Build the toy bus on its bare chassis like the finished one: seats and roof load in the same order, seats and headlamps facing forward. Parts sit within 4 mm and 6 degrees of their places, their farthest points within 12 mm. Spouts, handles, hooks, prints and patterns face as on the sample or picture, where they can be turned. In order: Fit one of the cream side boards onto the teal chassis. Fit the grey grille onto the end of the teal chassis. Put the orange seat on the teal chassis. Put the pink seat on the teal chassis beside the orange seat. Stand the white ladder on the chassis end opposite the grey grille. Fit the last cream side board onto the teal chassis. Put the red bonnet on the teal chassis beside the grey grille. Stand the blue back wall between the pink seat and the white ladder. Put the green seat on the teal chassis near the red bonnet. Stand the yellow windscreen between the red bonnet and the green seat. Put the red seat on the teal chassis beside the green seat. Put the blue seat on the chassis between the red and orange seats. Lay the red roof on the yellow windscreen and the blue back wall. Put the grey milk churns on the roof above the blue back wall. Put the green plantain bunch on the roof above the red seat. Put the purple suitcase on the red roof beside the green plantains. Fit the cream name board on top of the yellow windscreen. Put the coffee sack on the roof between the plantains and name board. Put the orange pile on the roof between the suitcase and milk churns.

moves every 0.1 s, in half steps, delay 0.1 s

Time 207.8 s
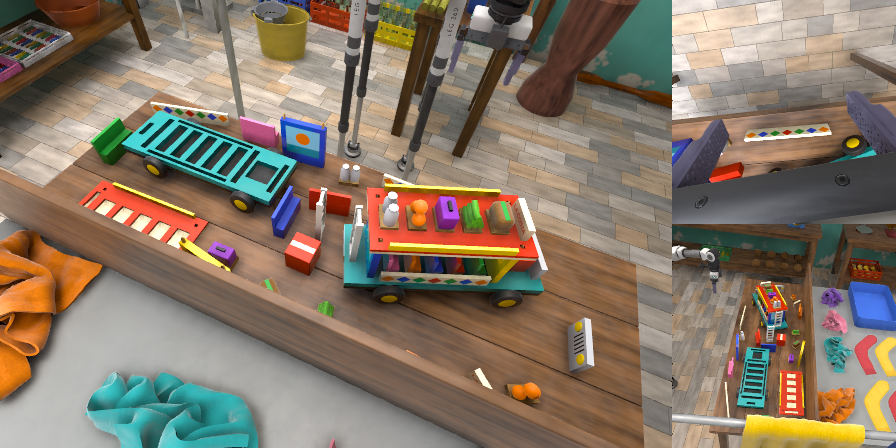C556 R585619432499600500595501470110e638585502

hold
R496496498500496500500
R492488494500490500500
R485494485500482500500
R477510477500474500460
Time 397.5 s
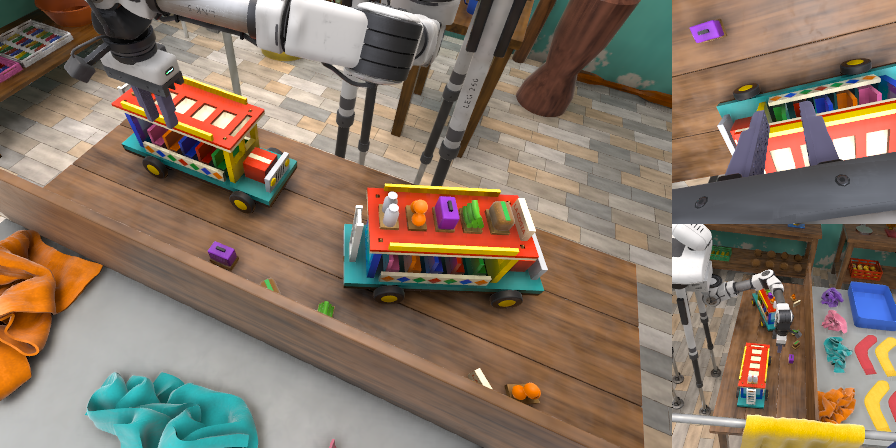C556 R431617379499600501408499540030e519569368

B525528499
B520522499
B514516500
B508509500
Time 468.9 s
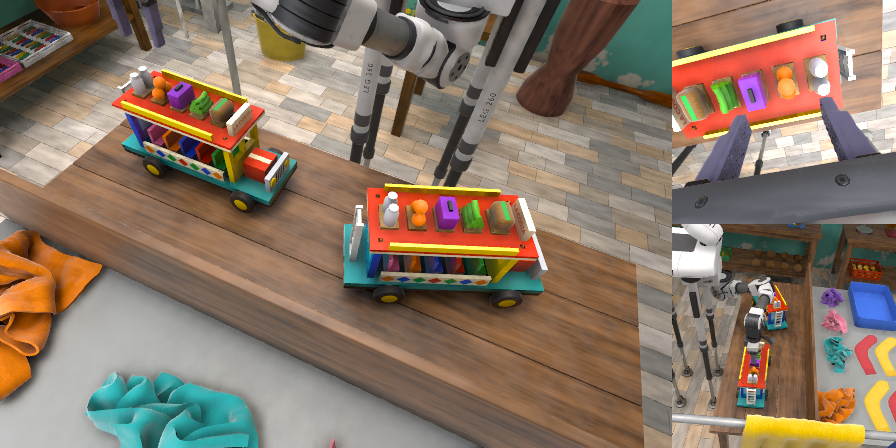C556 R415601421497600496408499540071e495563381

R500496500500500500537
hold
hold
hold
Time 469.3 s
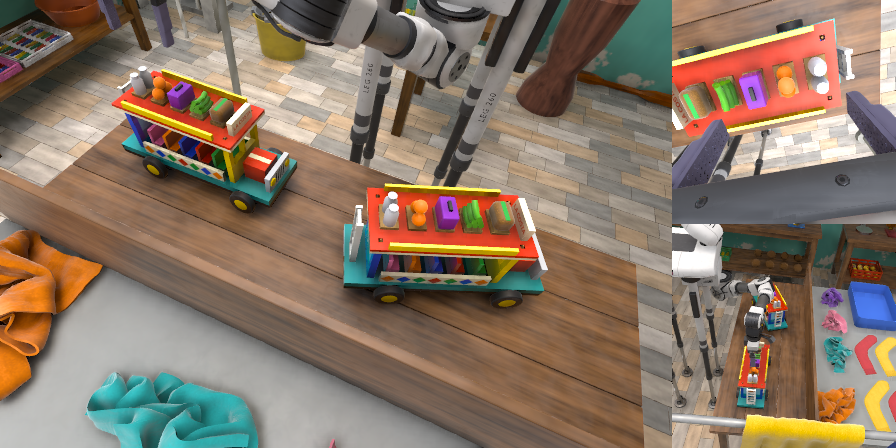C556 R415600421497600496408499540110e495562382

hold
hold
hold
hold
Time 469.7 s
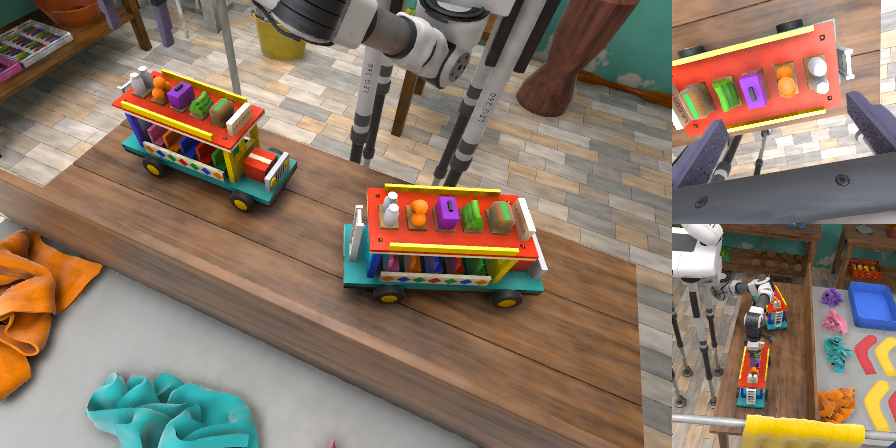C556 R415600421497600496408499540110e495562382

hold
hold
hold
hold
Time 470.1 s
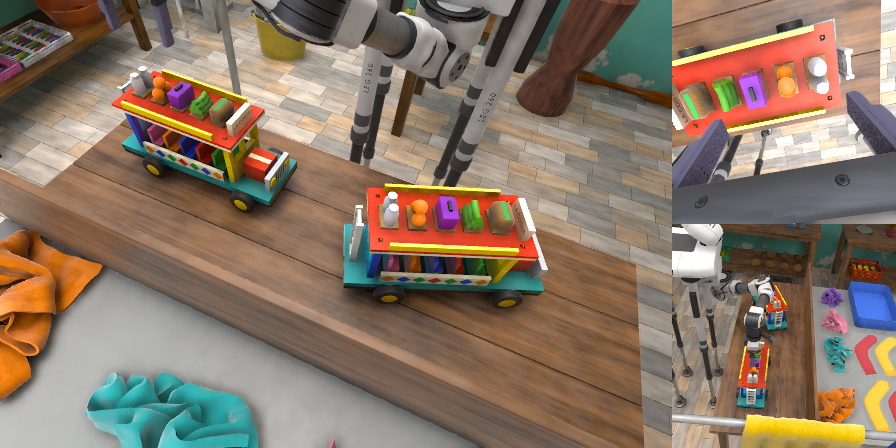C556 R415600421497600496408499540110e495562382

done
